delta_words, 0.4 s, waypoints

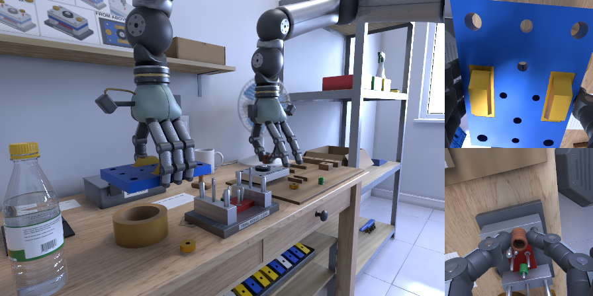R 111 123 645, 0 100 0, 58 0 -81, 12, tips 0 -16 144, 23 84 142, 0 14 146, -23 84 142. L -118 105 448, 0 100 1, -71 0 71, 103, tips 0 62 145, 23 -59 147, 0 -59 147, -23 -59 147. Base. Camera 1017, 0 15 99, 100 2 0

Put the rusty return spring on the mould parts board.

R right 79 down 13 away 39 tipaway 0 close 12t500507497i500494503m500489496r500494503 L up 3 tipaway 0 close 14t500454495i500528500m500526500r500526500 B500500500
